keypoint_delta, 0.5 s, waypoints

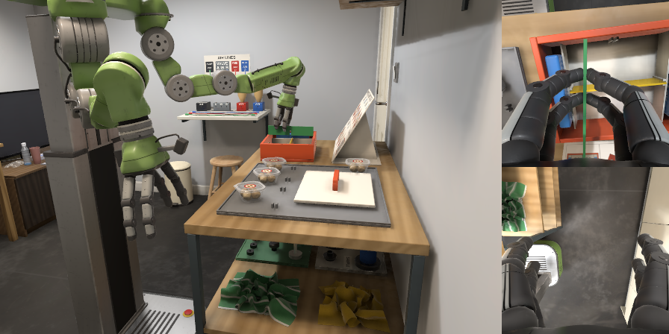R -179 273 634, 17 98 -4, -21 0 -98, 126, tips 18 -74 147, 18 74 147, -18 74 147, -18 -74 147. L 123 280 1565, -21 98 4, 34 3 94, 0, tips 18 6 145, 18 -7 145, -18 -7 146, -18 6 145. Base. Camera 412, -1 28 96, 100 3 0

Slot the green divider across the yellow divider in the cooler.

L505514568498501493503501491t500473483i500538472m500538473r500465475 B500500500
